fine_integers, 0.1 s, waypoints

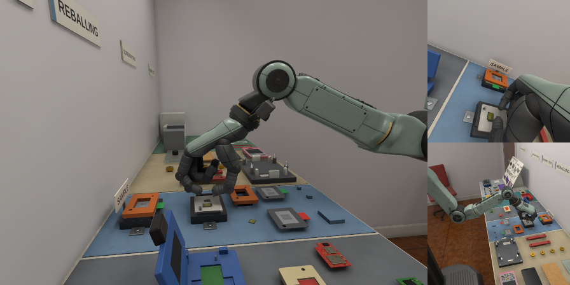R 685 -125 36, 4 8 -100, 90 -43 0, 8, tips 22 37 128, 24 75 130, 8 52 89, -14 49 79. Base. Camera 764 299 234, -21 -96 -20, -98 22 -2
68503,-12524,3563,-26191,-16468,-1151,761,2229,3693,12814,2383,7516,13020,813,5214,8922,-1380,4884,7929,0,0,0

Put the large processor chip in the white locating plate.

68470,-12640,3599,-25421,-17580,-1118,678,2233,3739,12818,2479,7363,13012,811,5221,8913,-1378,4884,7940,7,0,1
